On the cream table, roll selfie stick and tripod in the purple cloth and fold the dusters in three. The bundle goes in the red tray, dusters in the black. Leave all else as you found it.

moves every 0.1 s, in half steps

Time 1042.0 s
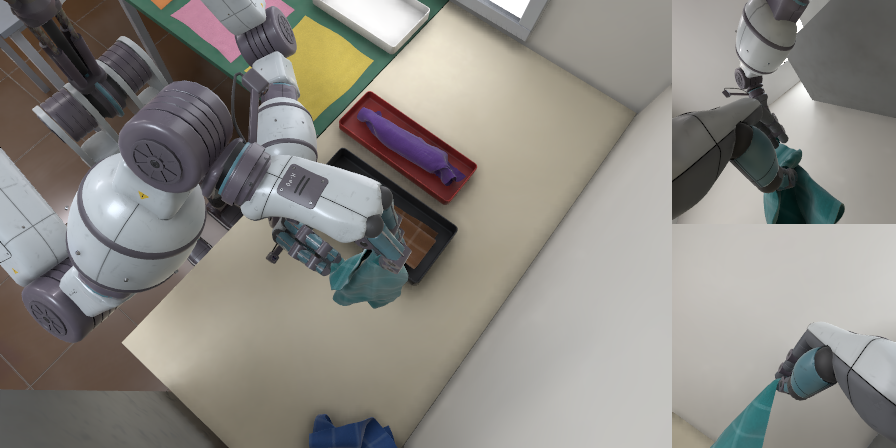C570 R510626291553582480572444459000t519548654i529562655m506561655e392685288 L495676297568469433543590501050t521477653i530407654m506407654e455721447

L500488494
L499488492
L501490491e494502489
L499492492
L498494494
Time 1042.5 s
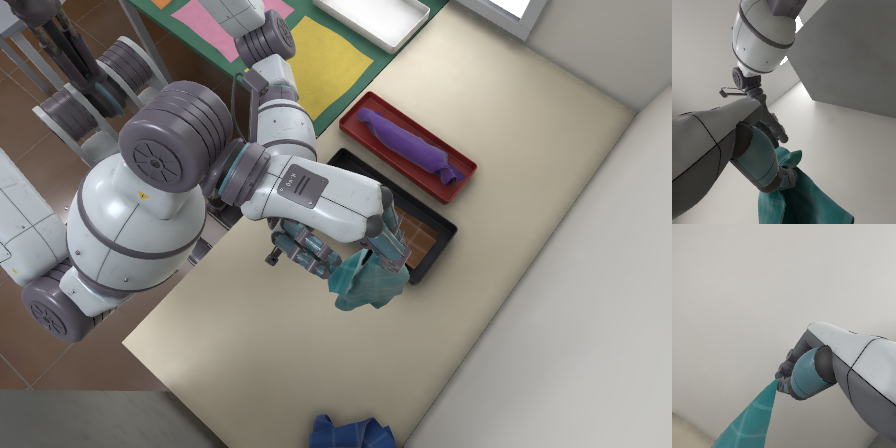C570 R510626291553582480572444459000t519548654i529562655m506561655e392685288 L495673295568469433543590501050t521477653i530407654m506407654e454721445

L499496498
hold
hold
hold
hold
hold
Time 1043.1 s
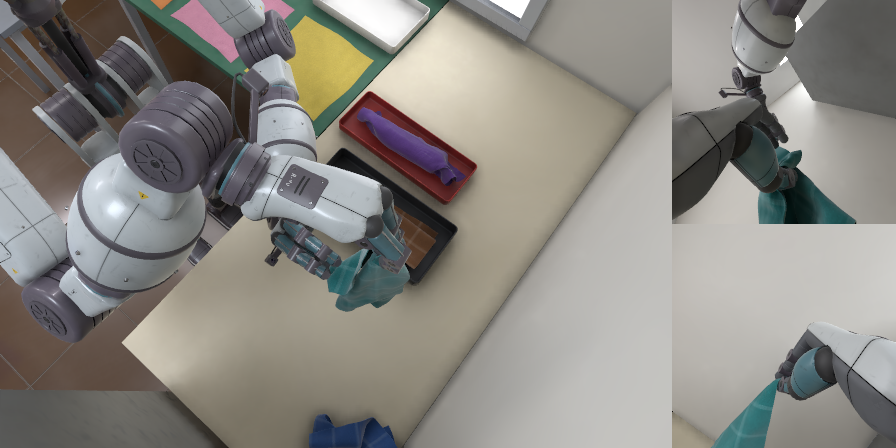C570 R510626291553582480572444459000t519548654i529562655m506561655e392685288 L495673295568469433543590501050t521477653i530407654m506407654e454721445

hold
hold
hold
hold
hold
